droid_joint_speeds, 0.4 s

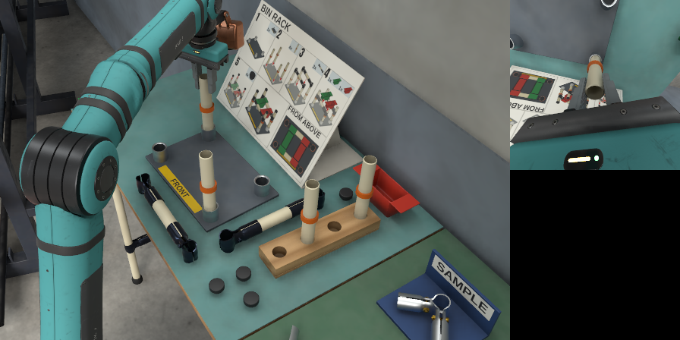R joints -4 17 77 0 86 14, 826 57 974, 0 0 -100, 17 99 0, 28. Camera -215 -468 1798, 68 26 -69, 35 -94 0

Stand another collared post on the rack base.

[0.00, 0.00, 0.00, 0.00, 0.00, 0.02, 0.62]
